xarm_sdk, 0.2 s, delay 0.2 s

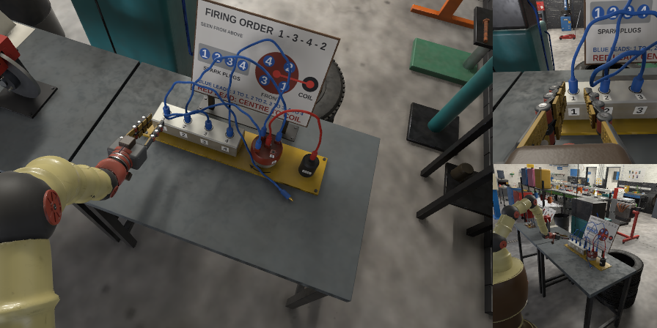R 776 363 132, 95 7 -31, 8 -100 1, 30. Base. Camera 323 -82 993, 46 13 -88, 39 -92 7
arm.set_servo_cartesian([775.6, 362.5, 131.7, 178.8, -71.7, 5.6])
arm.set_gripper_position(192)
base.move(0.0, 0.0, 0.0)

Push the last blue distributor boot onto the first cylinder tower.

arm.set_servo_cartesian([729.7, 309.4, 166.5, 165.6, -59.1, 23.7])
arm.set_gripper_position(177)
base.move(0.2, 0.0, 0.0)
